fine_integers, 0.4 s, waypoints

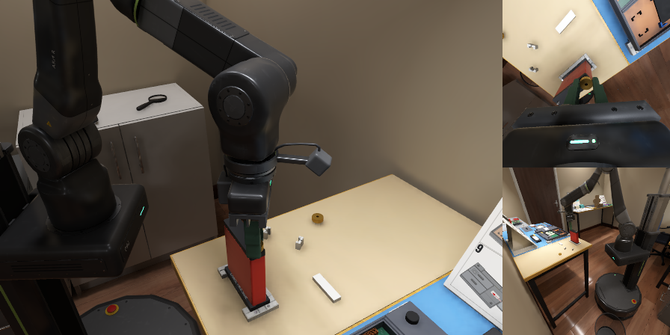R 463 -275 139, 0 0 -100, -13 -99 0, 23. Base. Camera 472 -680 504, -2 86 -51, 100 0 -4
46347,-27549,13919,31329,-2007,15,2350,0,0,0

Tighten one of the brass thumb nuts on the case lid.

46367,-27531,13861,31220,-3396,0,3850,-16,0,2
